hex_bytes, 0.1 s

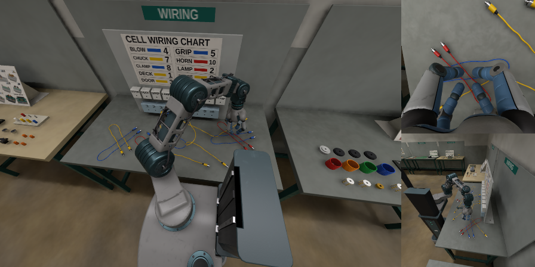R 201 609 513, 10 99 -11, -68 14 72, 31, tips 0 -25 158, 25 0 157, 0 25 158, -25 0 158. Base. Head -83 52. Camera 736, 0 78 62, 100 0 0

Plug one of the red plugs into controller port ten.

7C077A898867857674CE1800800800800800800800800800800800800800800800800800
